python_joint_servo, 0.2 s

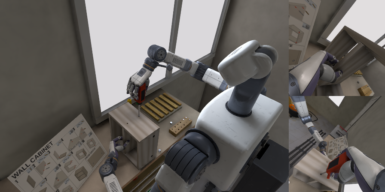R joints 74 23 -56 101 93 -80 -18, 475 32 412, 0 8 -100, 0 100 8, 36, tips 14 17 124, 20 67 125, 3 68 126, -13 61 121, -27 86 110. L joints 0 31 -20 88 124 -37 -19, 483 118 124, -2 -98 -18, -100 3 -3, 10, tips 20 -35 123, 23 -60 126, 7 -60 125, -10 -43 56, -22 -42 51. Torso joints 919. Base. Camera -71 545 1031, 54 -55 -64, -69 -73 4
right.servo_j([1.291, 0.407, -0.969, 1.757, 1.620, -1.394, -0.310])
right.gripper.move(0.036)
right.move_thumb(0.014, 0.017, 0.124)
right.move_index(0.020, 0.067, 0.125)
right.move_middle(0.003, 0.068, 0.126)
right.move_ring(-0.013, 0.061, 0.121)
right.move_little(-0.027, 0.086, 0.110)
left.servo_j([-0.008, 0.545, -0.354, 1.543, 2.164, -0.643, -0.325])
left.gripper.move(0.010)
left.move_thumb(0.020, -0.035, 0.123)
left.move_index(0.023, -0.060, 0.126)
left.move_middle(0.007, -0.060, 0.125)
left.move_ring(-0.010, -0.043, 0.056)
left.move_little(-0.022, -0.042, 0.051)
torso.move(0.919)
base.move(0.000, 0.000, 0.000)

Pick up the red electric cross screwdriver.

right.servo_j([1.279, 0.407, -0.979, 1.748, 1.606, -1.385, -0.317])
right.gripper.move(0.021)
right.move_thumb(0.018, 0.051, 0.115)
right.move_index(0.020, 0.043, 0.116)
right.move_middle(0.004, 0.051, 0.118)
right.move_ring(-0.012, 0.060, 0.120)
left.servo_j([-0.006, 0.544, -0.361, 1.525, 2.159, -0.648, -0.326])
left.gripper.move(0.000)
left.move_thumb(0.016, -0.058, 0.114)
left.move_index(0.022, -0.045, 0.121)
left.move_middle(0.006, -0.047, 0.120)
torso.move(0.918)
